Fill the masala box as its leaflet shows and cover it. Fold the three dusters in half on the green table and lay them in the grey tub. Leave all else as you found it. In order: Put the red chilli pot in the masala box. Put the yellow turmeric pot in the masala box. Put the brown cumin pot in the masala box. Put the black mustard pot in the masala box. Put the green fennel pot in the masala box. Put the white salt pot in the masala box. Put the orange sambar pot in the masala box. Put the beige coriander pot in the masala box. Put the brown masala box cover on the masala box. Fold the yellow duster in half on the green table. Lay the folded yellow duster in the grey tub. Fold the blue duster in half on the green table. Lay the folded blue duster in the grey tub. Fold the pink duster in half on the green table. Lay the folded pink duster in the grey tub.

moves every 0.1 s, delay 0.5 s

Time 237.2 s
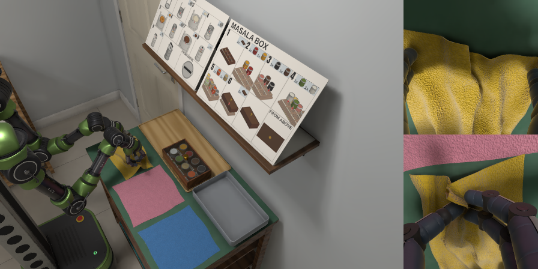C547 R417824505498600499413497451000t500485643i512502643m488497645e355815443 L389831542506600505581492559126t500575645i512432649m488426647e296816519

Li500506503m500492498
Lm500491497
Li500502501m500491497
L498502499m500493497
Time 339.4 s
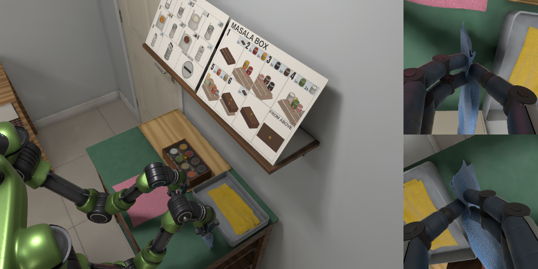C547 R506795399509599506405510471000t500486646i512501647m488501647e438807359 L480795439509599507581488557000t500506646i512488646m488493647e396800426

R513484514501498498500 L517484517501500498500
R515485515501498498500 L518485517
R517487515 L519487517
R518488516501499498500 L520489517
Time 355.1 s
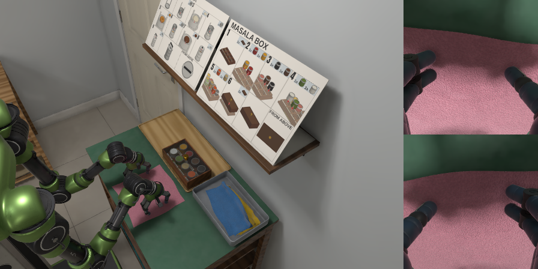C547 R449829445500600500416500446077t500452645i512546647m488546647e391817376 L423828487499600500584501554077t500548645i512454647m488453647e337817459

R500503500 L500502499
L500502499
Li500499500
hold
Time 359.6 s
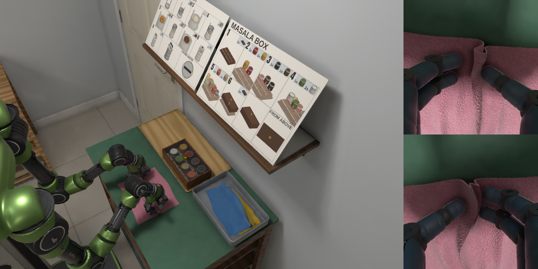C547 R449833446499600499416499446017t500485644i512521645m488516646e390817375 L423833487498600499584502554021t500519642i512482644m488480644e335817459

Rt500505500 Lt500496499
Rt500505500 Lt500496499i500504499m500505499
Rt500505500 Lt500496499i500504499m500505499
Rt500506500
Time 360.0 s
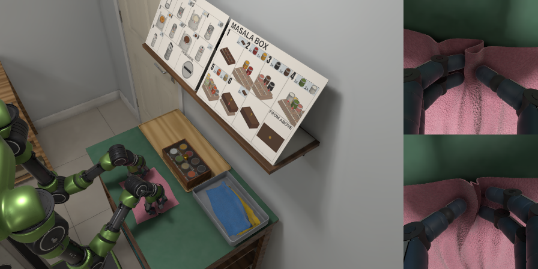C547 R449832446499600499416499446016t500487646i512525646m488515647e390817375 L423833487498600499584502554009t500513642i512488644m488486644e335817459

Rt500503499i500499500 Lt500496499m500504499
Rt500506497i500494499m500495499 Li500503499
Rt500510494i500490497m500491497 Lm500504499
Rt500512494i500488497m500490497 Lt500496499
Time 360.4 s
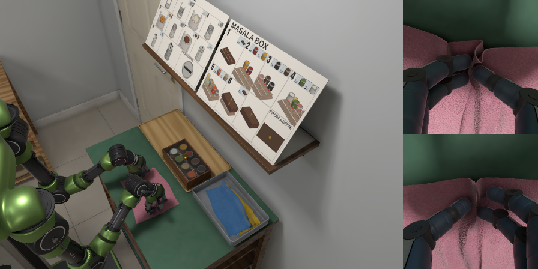C547 R450832446499600499416499446011t500492646i512526647m488513646e391817375 L423833487498600499584502554001t500510641i512493644m488492644e335817459

Li500503499
Lm500504499
Rm500490496 Lm500505499
R499500499t500509495 Lt500495499i500504499
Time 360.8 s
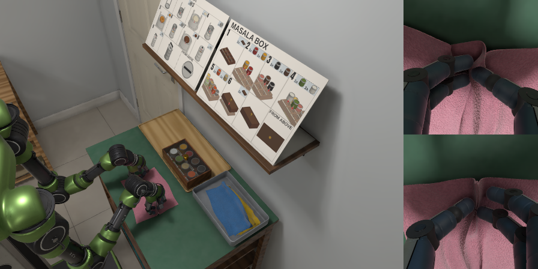C547 R450832446499600499416499446006t500496645i512525647m488513646e390817375 L423833487498600499584502554000t500509642i512494644m488493644e335817459

hold
Lt500495498
Lt500494498i500505499m500506498
hold
Rm500490497
R499498499t500508496i500498500m500491497 L499498499500499500500t500495498
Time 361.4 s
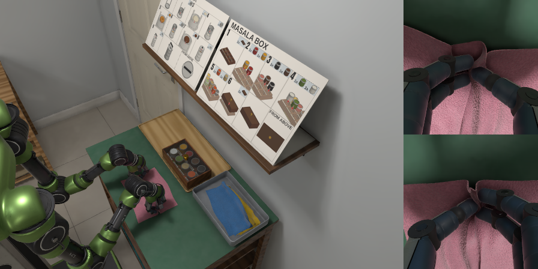C547 R449832446499600499416499446000t500499644i512516644m488512646e390817375 L423833487498600499584502554000t500509642i512495644m488493644e335817459

R499497500 L499495499500497500500i500504498
R499494500i500499500 L499492499501497499500m500505499
R499491500500500499500 L499490499
R499488499t500507497 L499488499t500496499i500503499
R498486499 L499486499
R497484499501500499500 L498483498501500499500
R496482498 L497482498t500495498i500504498
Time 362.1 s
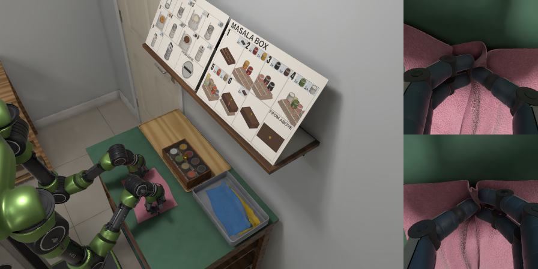C547 R449832446499600499416499446000t500499644i512516645m488512646e390817375 L423832487498600499583502555000t500509643i512495645m488494645e335817459

R496481497501500499500m500491497 L495481497
R495480497 L495480497500500499500
R495482497500500499500 L494481496i500504499
R495484497 L495484497500500499500
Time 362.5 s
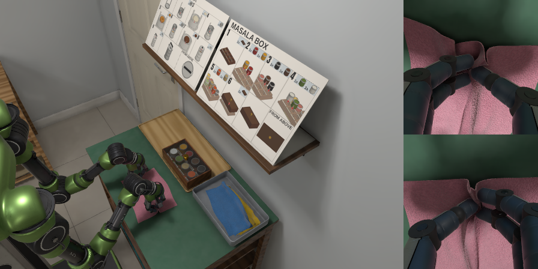C547 R449829446500600499416500446000t500500644i512516645m488512646e391817376 L423828487499600500583501556000t500509643i512495645m488494645e336817459

R496489497 L496489497
R497493498 Lm500505498
L498497499
hold
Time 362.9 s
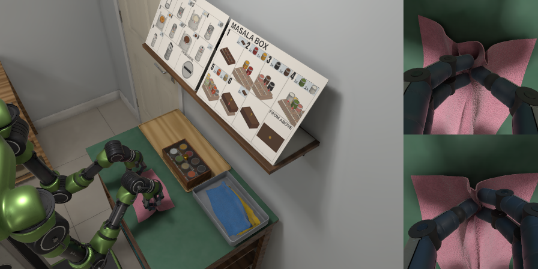C547 R448823445501600500416501447000t500500644i512516645m488512646e392817377 L422823486500600500583499556000t500509643i512495645m488494645e338817459

hold
hold
R499497499 L499497499
R498494498 L498494498
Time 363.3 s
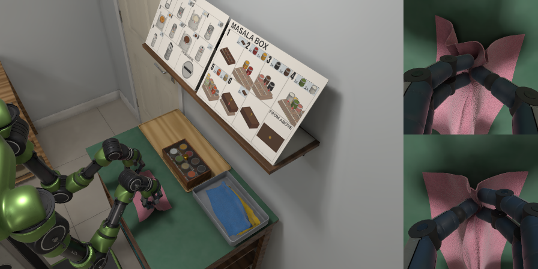C547 R447820444501600500416501446000t500500644i512516645m488512646e392816378 L421819485501600500583499556000t500509643i512495645m488494645e339816460

R497490498501501499500 L496490497501499499500
R497487498 L494487496
R496483497 L493483495
R495480497 L492480495
R495478496501501499500 L492478495501499499500
R494477496 L491477494
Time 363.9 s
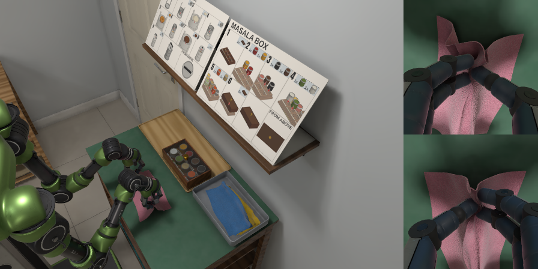C547 R447819444501600500416501446000t500500644i512516645m488512646e392816379 L421819485501600500583499556000t500509643i512495645m488494645e339816460

R493477495 L490477494
R492477495501501500500 L489477493
R491478494 L488478492501499499500
R490479493501501499500 L488479492
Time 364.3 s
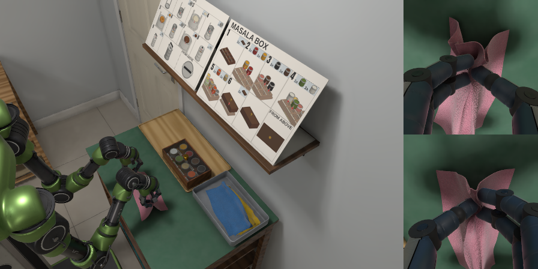C547 R446814444502600501415502447000t500500644i512516645m488512646e393816380 L419814484502600501582498557000t500509643i512495645m488494645e340816460

R489481493 L488482492
R489484493 L489485493
R491488494500500499500 L491488494500500499500
R493491495 L493491495
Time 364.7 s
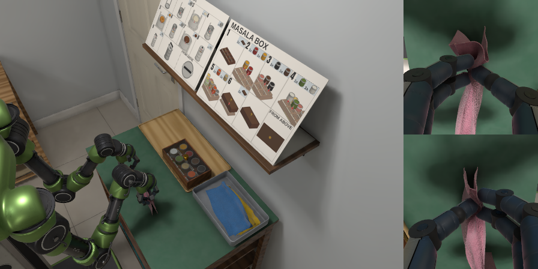C547 R444807442503600502415504448000t500500644i512516645m488512646e395815383 L416807482503600502582496557000t500509643i512495645m488494645e343815460

R495494497 L495494497
hold
hold
hold
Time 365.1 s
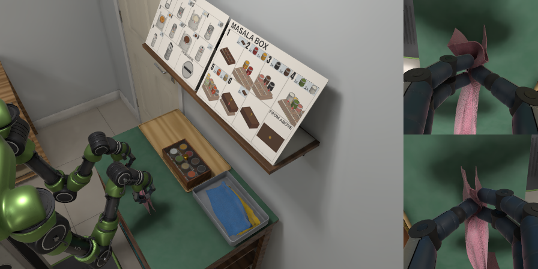C547 R441801440504600503414505449000t500500644i512516645m488512646e396815385 L413801480504600503581495558000t500509643i512495645m488494645e345815459

hold
hold
hold
hold
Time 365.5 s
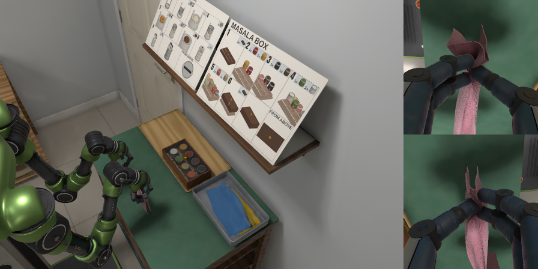C547 R440799439504600503414505449000t500500644i512516645m488512646e396814386 L411799479505600503581494558000t500509643i512495645m488494645e345815459

hold
hold
hold
hold
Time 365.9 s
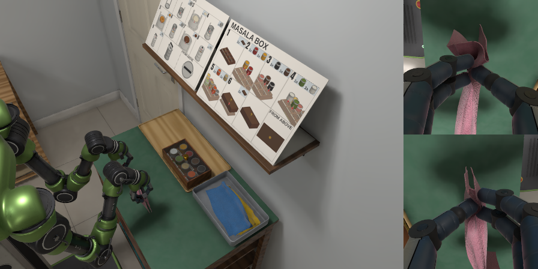C547 R440799439504600503414505449000t500500644i512516645m488512646e396814386 L411799479505600503581495558000t500509643i512495645m488494645e345815459

hold
hold
hold
hold
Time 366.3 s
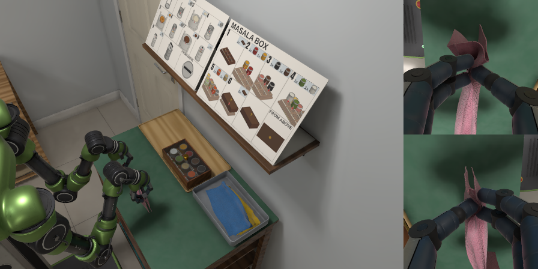C547 R440799439504600503414505449000t500500644i512516645m488512646e396814386 L411799479505600503581495558000t500509643i512495645m488494645e345815459

hold
hold
hold
R499502499 L499502499
R498505499 L498505498
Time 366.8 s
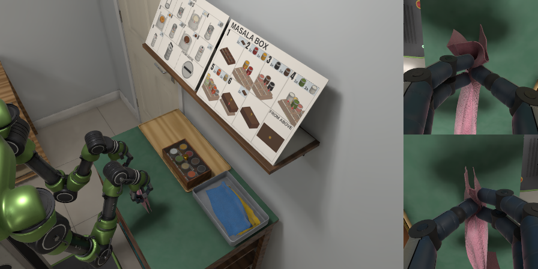C547 R440799439504600503414505449000t500500644i512516645m488512646e396814386 L411799479505600503581495558000t500509643i512495645m488494645e345815459

R497509498500499500500 L497509498
R497512498 L497512498501501500500
R499516500 L500516500
R503519502 L503519502500501501500
R508520505 L508519505
R512519507 L511518507
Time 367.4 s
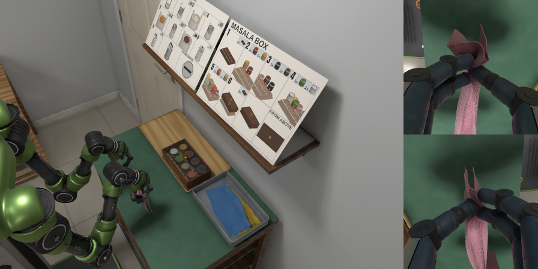C547 R439800439504600503414505449000t500500644i512516645m488512646e395815385 L411800479505600503581495558000t500509643i512495645m488494645e345815459

R514517509 L514517509
R515516510500500501500 L514517510500500500500
R515516510 L515517510
R515516509 L514516510500499501500
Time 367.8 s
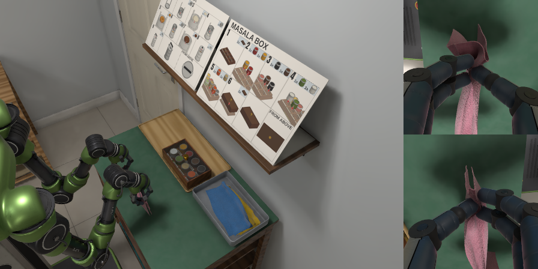C547 R439804439504600503415505448000t500500644i512516645m488512646e393816382 L411804479504600503582495557000t500509643i512495645m488494645e340816458

R515516509 L515516509
R515516509500500500500 L515516509
R515516510 L515516509499500500500
R515516510499500501500 L515516510
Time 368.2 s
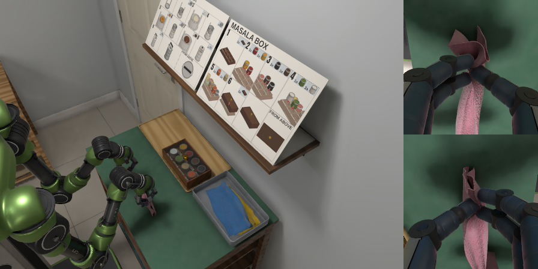C547 R443810442504600503415505448000t500500644i512516645m488512646e393816380 L415810481503600503582496557000t500509643i512495645m488494645e339816459

R515516510 L515516510
R515516509 L515516510500500500500
R515516509 L515516510500500501500
R515516509500500500500 L515516510
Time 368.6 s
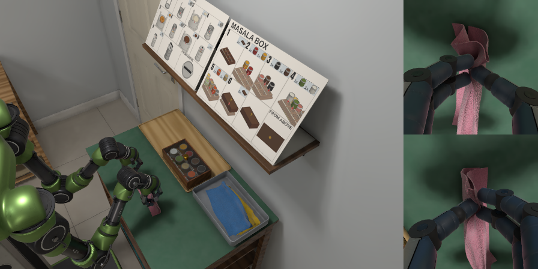C547 R448815445503600502415504448000t500500644i512516645m488512646e394816381 L420815484502600503582497558000t500509643i512495645m488494645e340816459

R515516510 L515516509
R514516510500500501500 L515516509
R514515509 L514514509499500500500
R513513508 L512512509
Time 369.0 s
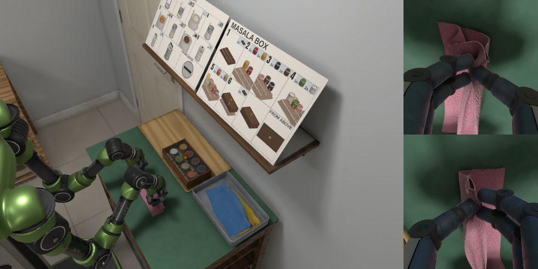C547 R453821448502600501415502448000t500500644i512516645m488512646e395815382 L425821488502600502582498558000t500509643i512495645m488494645e341816460

R512510507500500500500 L511510508
R510507506 L509508506
R507505505 L508505505500500500500
R505503504500500500500 L506503503
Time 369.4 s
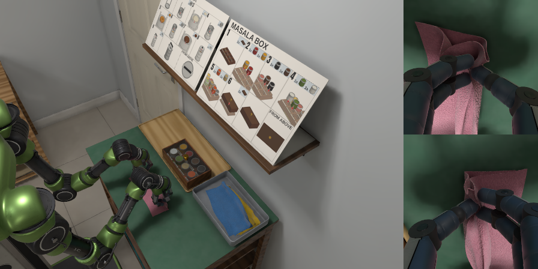C547 R458826452501600501415501448000t500500644i512516645m488512646e397815383 L430826491501600502582499558000t500509643i512495645m488494645e343815461

R503502502
hold
L500500500
hold
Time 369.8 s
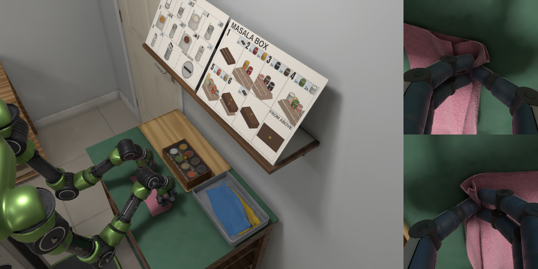C547 R462830454500600501415501448000t500500644i512516645m488512646e399814385 L434830494500600501582499558000t500509643i512495645m488494645e346815462

hold
R501499501t500504498i500501500m500494498 L501500501t500498499i500502499m500502499
R502499501t500489501i500506501m500504500 L502500501t500508501i500491501m500491501
R503499502t500475502i500513502m500515501 L503499502t500519502i500478501m500479501
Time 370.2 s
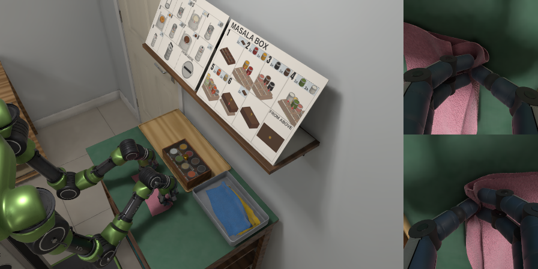C547 R464831455500600501415501448000t500500644i512516645m488512646e400814386 L435831495500600501582500558000t500509643i512495645m488494645e347814463

R504499502t500471501i500514501m500519500 L504498502t500522502i500476501m500476501
R504498503t500477500i500510501 L504497503i500481500
R505497503 L505497503i500490500
R505496503t500495500 L505496503
R505495503 L505495503
R504494503 L504494502
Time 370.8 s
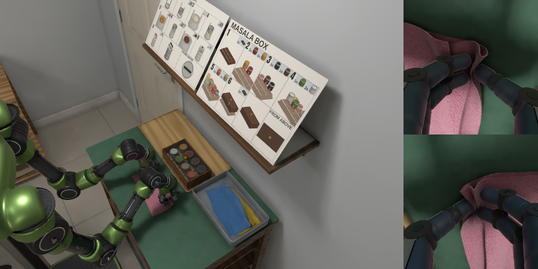C547 R464831456500600501415501448011t500490645i512521646m488516646e400814386 L436831495500600501582500558011t500516644i512488646m488487646e347814463

R503493502 L502494502
R501493501 L501493501
R500493500 L500493501
hold
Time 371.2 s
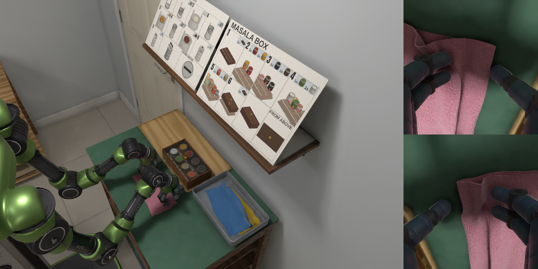C547 R466830457500600501415501448045t500468645i512530647m488531646e402813387 L438830496500600501582500558045t500531645i512470646m488470647e349813464

hold
hold
hold
R499500500500499500500t500504500i500496500m500496500 L505500502500501500500t500496500i500504500m500504500
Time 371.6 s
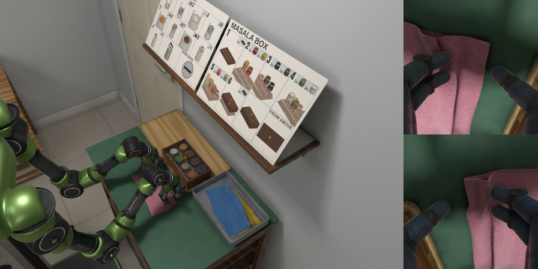C547 R467828458500600501415501448046t500468645i512530647m488531646e403812389 L439828497500600500582500558045t500532645i512469646m488469647e351813464

R499501500500499499500t500505500i500495500m500495500 L510501504500502499500t500495500m500505500
R500503501t500505500i500495500 L511503505i500504500m500505500
R501505501500499499500t500505500i500496500m500495500 L508504504t500496500i500504500m500505500
R501506501500499501500t500502500i500498500m500499500 L503506502500500500500t500498500i500501500m500501500
R500506500499499502500t500506498i500495499m500496499 L501506500500500501500t500495499i500504500m500504499
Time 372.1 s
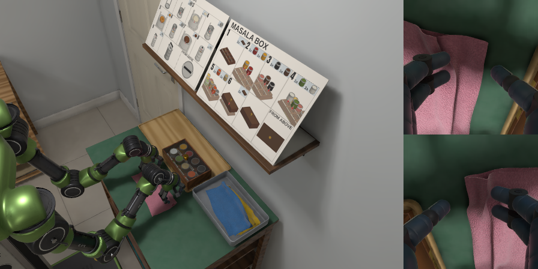C547 R467827458500600501415501448046t500468645i512530647m488531646e403812389 L439827497500600501582500558045t500532645i512469646m488469647e351813465

R498506499498500502500t500501500i500499500m500499500 L498506499499500502500t500499500i500501500m500501500
R497505498498500502500t500504499i500497499m500497499 L497506498498500503500t500496499i500503499m500504499
R496505498498500502500t500500501i500499500m500500501 L496505498498500503500t500499500i500501500m500500501
R496505498499500502500t500499501i500501501 L496504497498500503500t500501501
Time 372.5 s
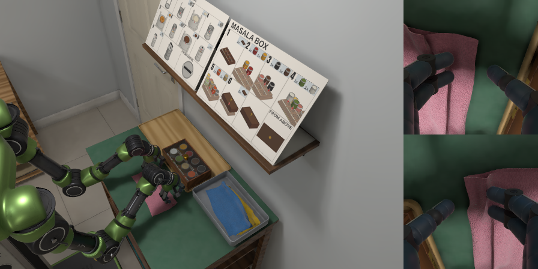C547 R467828458501600501415501447036t500473645i512525647m488526646e403812389 L442828498501600500583499556036t500527645i512474646m488474647e353812465

R496504498i500502501 L497503497t500502501i500500501
R497504498i500501500 L497503498
R498503498 L498503498
L498503499
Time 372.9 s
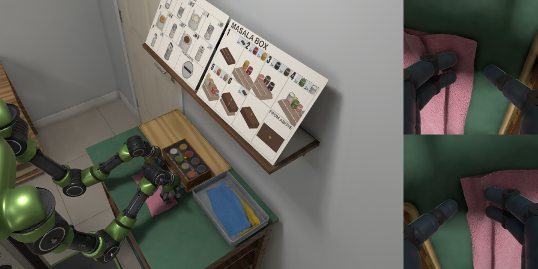C547 R467830458499600499415499447030t500476645i512523646m488524646e403812389 L442830499499600500583501556030t500524645i512476646m488477646e353812466

R499502499
R499501499
hold
Lm500499500
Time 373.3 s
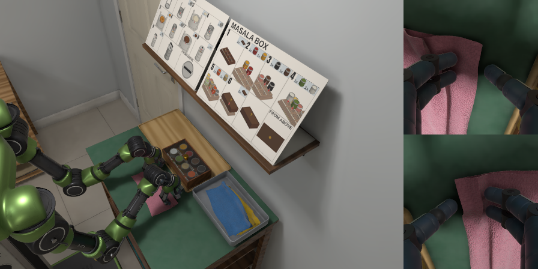C547 R466832458497600498415497447031t500476646i512523647m488524647e403812389 L441832498496600498583504556031t500524646i512476647m488477647e354812466

hold
Ri500501501 Lm500499499
hold
Lm500499500
Rt500504500i500496500m500495500 Lt500496500i500504500m500503500
R498501499t500505500i500495500 Lt500495500i500505500
R497502498t500506500i500495500m500494500 L498502499i500505500m500504501
Rt500506500i500494500m500494500 Lt500494500i500505500m500504501
R496502497t500506500i500494500m500494500 Lt500494500i500505500m500504501
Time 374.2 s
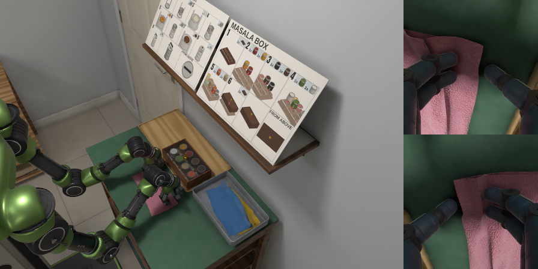C547 R466832457497600498415497447031t500476646i512523647m488524647e403812388 L441832498496600498583504556030t500524645i512477647m488477646e353812466

R496502497t500506500i500494500m500494500 L498502498i500505500m500506500
R496502497t500507500i500494500m500494500 Lt500493500i500506500m500506500
R496502497t500507499i500494499m500494499 L497502498t500493499i500506499m500506499
R496502497t500507499i500494499m500494499 Lt500493499i500506499m500506499
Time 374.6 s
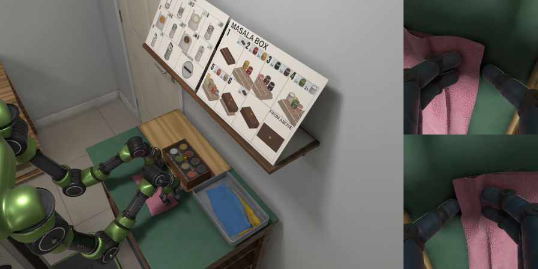C547 R466832457498600498415497447023t500479646i512519647m488519647e402812388 L441832498497600498583504556024t500522646i512481647m488480647e353812466

R496502497t500507499i500494499m500494499 Lt500493499i500506500m500506500
Rt500506500i500495500m500495500 Lt500494500m500505500
R496501497t500506499i500495500m500495500 L498502499t500494500i500506500m500505500
Rt500507499i500495500m500495500 Lt500498499i500501499m500506499
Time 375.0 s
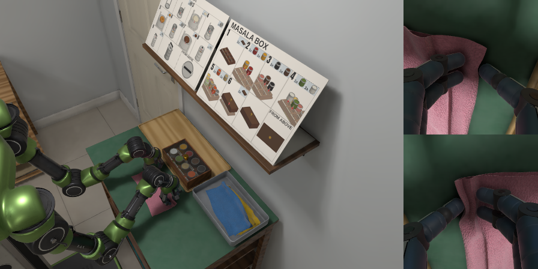C547 R465832457498600498415497447012t500485646i512514647m488513647e402813388 L441832498497600498583504556015t500518646i512486647m488486647e353812465

R496502498t500507499i500495500m500494500 L498503499m500506500
Rt500502499i500495500m500494500 Lm500506500
Ri500494499m500494499 Lm500506499
Rt500508497i500496498m500495498 Lt500495498i500503499m500503498
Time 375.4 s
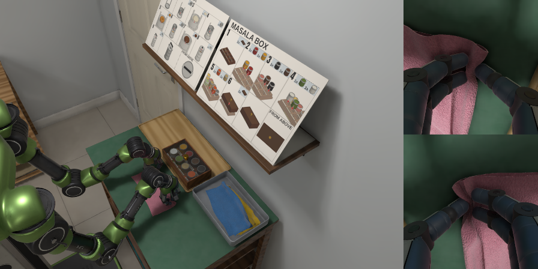C547 R464832456498600498415497447001t500490646i512509647m488508647e401813387 L440832497497600498583504556006t500513647i512489648m488491647e353812465

Rt500514495i500494497m500493496 Lt500491496i500507497m500506496
Rt500518492i500491495m500490494 Lt500486494i500510496m500509495
Rt500518492 Li500511496
Rm500489495
